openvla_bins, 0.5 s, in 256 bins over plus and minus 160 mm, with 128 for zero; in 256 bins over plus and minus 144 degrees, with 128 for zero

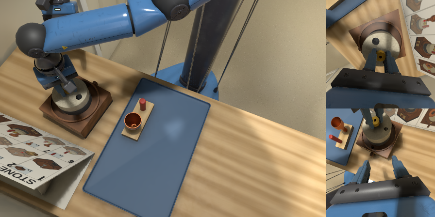R -306 -208 754, 1 85 53, -99 6 -9, 60. L -294 -60 723, -5 41 91, -86 44 -25, 25. Base. Camera 805, 5 -41 -91

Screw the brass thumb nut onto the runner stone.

128 128 128 128 128 128 164 128 128 128 125 151 179 1 128 128 128
